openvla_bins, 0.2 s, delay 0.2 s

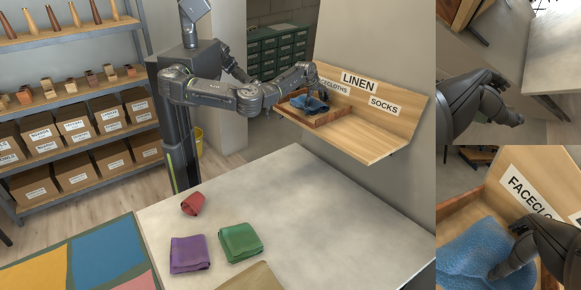R 438 -196 1179, 9 80 59, 87 -35 34, 81, tips 13 -12 103, 18 87 105, 4 87 105, -11 87 102, -24 86 87. L 315 -152 1455, 20 83 53, -88 -9 46, 60, tips 13 -3 104, 18 -76 105, 3 -75 105, -11 -76 102, -23 -77 91. Base. Camera 907, -8 -81 -58

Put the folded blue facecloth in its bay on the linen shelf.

128 128 128 128 128 128 246 128 129 129 128 128 128 128 128 128 128 128 128 128 128 128 128 128 128 128 128 128 189 128 128 128 128 128 128 128 128 128 128 128 128 128 128 128 128 128 128
